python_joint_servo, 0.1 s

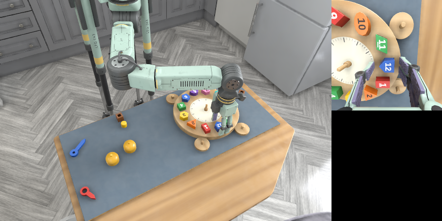R joints 30 91 -87 90 -89 93 -25, 765 148 56, 0 0 -100, 100 -8 0, 62. Torso joints 576. Base. Camera 1205 -324 838, -58 31 -75, 47 88 0
arm.servo_j([0.518, 1.588, -1.519, 1.568, -1.550, 1.622, -0.438])
arm.gripper.move(0.062)
torso.move(0.576)
base.move(0.000, 0.000, 0.000)

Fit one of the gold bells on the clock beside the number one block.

arm.servo_j([0.518, 1.591, -1.515, 1.568, -1.547, 1.625, -0.438])
